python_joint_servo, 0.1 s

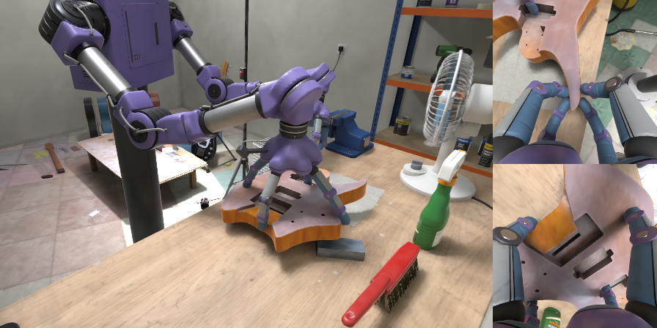R joints 46 11 68 77 -154 -9, 698 -348 74, -1 5 -100, 33 94 5, 183, tips 0 -102 180, 121 0 174, -1 101 180, -143 3 159. L joints 41 -12 66 76 -130 93, 681 -21 61, -5 -60 -80, -85 -39 34, 25, tips 0 25 176, 21 -6 174, 3 -20 173, -20 2 174. Camera 808 -1003 504, -28 85 -45, 95 32 2
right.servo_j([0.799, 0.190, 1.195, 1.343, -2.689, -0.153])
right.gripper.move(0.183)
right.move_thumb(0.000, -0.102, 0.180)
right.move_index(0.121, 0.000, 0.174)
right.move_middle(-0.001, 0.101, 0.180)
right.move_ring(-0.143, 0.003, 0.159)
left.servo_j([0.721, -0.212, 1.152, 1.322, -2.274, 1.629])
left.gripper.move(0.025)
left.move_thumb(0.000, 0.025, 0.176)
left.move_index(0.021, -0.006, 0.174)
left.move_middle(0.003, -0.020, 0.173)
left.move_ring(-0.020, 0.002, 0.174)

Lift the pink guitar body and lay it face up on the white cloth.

right.servo_j([0.862, 0.121, 1.105, 1.201, -2.609, -0.332])
right.gripper.move(0.169)
right.move_thumb(0.000, -0.077, 0.183)
right.move_index(0.116, 0.000, 0.177)
right.move_middle(0.001, 0.065, 0.184)
right.move_ring(-0.135, 0.000, 0.166)
left.servo_j([0.626, -0.179, 1.319, 1.371, -2.317, 1.757])
left.gripper.move(0.011)
left.move_thumb(0.000, 0.009, 0.166)
left.move_index(0.012, 0.014, 0.168)
left.move_middle(-0.012, -0.002, 0.161)
left.move_ring(-0.002, -0.015, 0.161)
